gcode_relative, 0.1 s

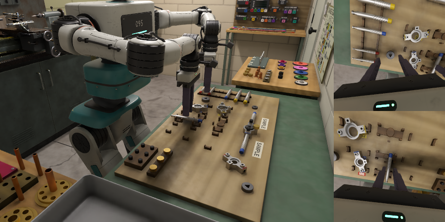R 351 1 63, 0 -1 -100, 6 -100 1, 28. L 351 232 85, -1 0 -100, 35 -94 0, 68. Base. Camera 656 -789 483, -40 80 -45, 89 45 0

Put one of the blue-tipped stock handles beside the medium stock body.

T1 G91 G1 X0.6 Y0.2 Z-1.1
T2 G91 G1 X0.6 Y1.1 Z-2.4
